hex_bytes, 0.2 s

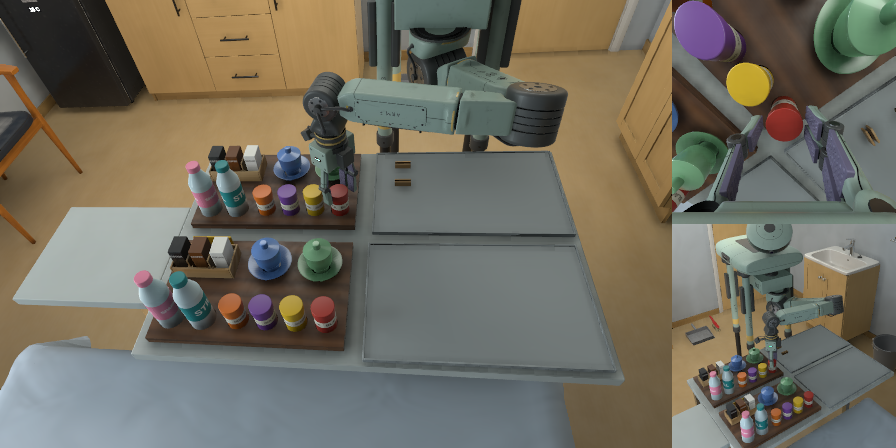R -67 718 721, 0 100 0, 70 0 71, 53. Base. Camera 804, -8 76 65, 100 10 0

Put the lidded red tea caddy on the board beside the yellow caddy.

8018027D88008008008E0800800800
